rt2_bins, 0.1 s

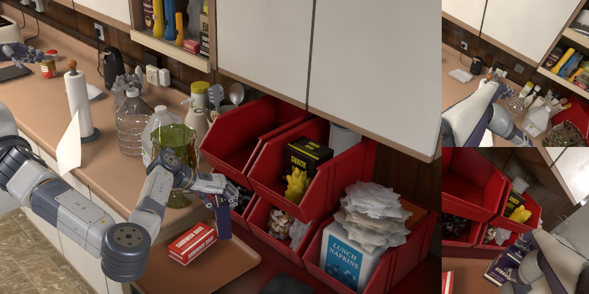R 532 -409 234, 25 -12 -96, 83 -49 28, 37, tips 15 21 124, 21 73 125, 4 72 125, -13 73 121, -27 69 109. L 387 411 467, 50 -73 -47, -83 -56 0, 96, tips 15 12 123, 21 -106 124, 4 -106 125, -13 -107 122, -28 -104 102. Camera -243 -1304 1152, 56 64 -52, 75 -66 -2

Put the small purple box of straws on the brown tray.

0 134 130 111 129 130 118 196 128 128 128 128 128 128 128 128 128 128 128 128 128 128 128 128 128 128 128 128 128 0 128 128 128 128 128 128 128 128 128 128 128 128 128 128 128
